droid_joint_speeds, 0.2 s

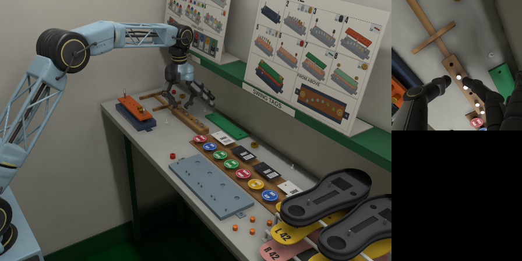R joints -17 40 -6 63 4 77 49, 848 190 66, 0 0 -100, 79 -62 0, 24, tips 0 -25 175, 30 125 157, 0 23 178, -30 125 157. Torso joints 258. Base. Camera 68 -1015 783, 50 70 -51, 81 -58 -1

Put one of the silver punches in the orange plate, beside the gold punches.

[0.03, 0.04, 0.00, -0.04, 0.00, 0.00, -0.03, 0.85, 0.000, 0.000, 0.000, 0.000, 0.000, 0.000, 0.000, -0.015, -0.007, 0.000, 0.000, 0.000, 0.000, 0.000, 0.000, 0.00]
